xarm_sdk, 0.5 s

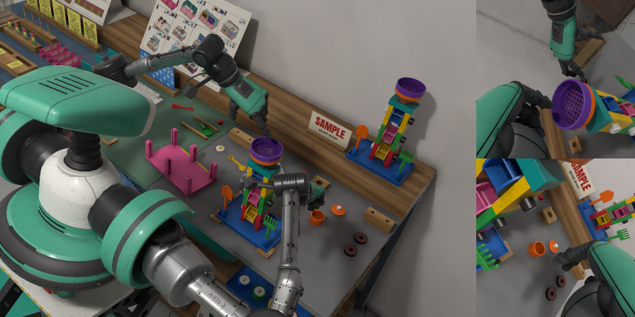R 432 -354 190, 7 -25 -97, 94 34 -2, 94, tips 15 -8 124, 24 101 126, 6 101 125, -10 40 66, -22 39 59. L 470 -140 335, 33 0 -94, -5 100 -2, 66, tips 15 8 124, 15 -102 125, 6 -43 74, -10 -40 66, -22 -39 60. Base. Camera -325 -649 1079, 61 41 -67, 63 -77 10
right.set_servo_cartesian([431.8, -354.2, 189.9, -178.7, 15.1, 110.0])
right.set_gripper_position(831)
right.move_thumb(15.1, -7.9, 123.9)
right.move_index(24.0, 101.2, 125.8)
right.move_middle(6.4, 100.8, 125.3)
right.move_ring(-10.0, 40.2, 65.9)
right.move_little(-21.7, 39.4, 59.1)
left.set_servo_cartesian([469.8, -139.8, 334.9, -178.8, 19.5, -176.8])
left.set_gripper_position(586)
left.move_thumb(15.1, 8.5, 124.0)
left.move_index(15.0, -101.9, 125.0)
left.move_middle(6.0, -43.4, 74.3)
left.move_ring(-9.7, -40.0, 65.7)
left.move_little(-21.6, -38.9, 59.6)
base.move(0.0, 0.0, 0.0)

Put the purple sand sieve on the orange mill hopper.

right.set_servo_cartesian([431.8, -354.0, 190.1, -178.7, 15.2, 109.9])
right.set_gripper_position(828)
right.move_index(23.9, 101.5, 125.5)
right.move_middle(6.4, 100.9, 125.3)
right.move_ring(-10.0, 40.3, 66.0)
right.move_little(-21.5, 39.4, 59.1)
left.set_servo_cartesian([480.5, -16.2, 324.5, -178.5, 18.1, -157.4])
left.move_thumb(15.1, 8.7, 124.6)
left.move_index(15.7, -101.4, 125.1)
left.move_middle(6.0, -43.5, 74.4)
left.move_ring(-9.8, -39.9, 65.7)
left.move_little(-21.1, -39.0, 59.1)
base.move(0.1, 0.0, 0.0)
